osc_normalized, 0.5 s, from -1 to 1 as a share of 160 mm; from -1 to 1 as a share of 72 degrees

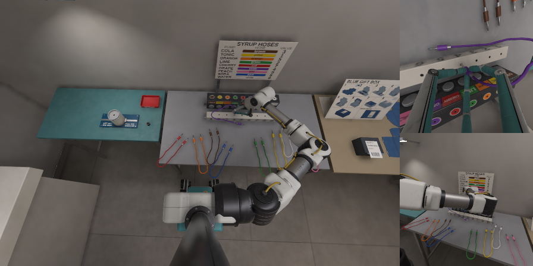R 616 -260 94, 15 37 -92, 60 70 38, 9, tips 0 -6 198, 12 7 199, -10 8 198. Base. Head 0 68. Camera 33 -9 1144, 37 0 -93, 0 -100 0

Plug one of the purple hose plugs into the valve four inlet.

[0.002, 0.004, -0.032, 0.000, 0.000, 0.000, 1.00, 0.000, 0.000, 0.000, 0.000, 0.000, 0.000, 0.000, 0.000, 0.000, 0.000, 0.000, 0.000, 0.000, 0.000]
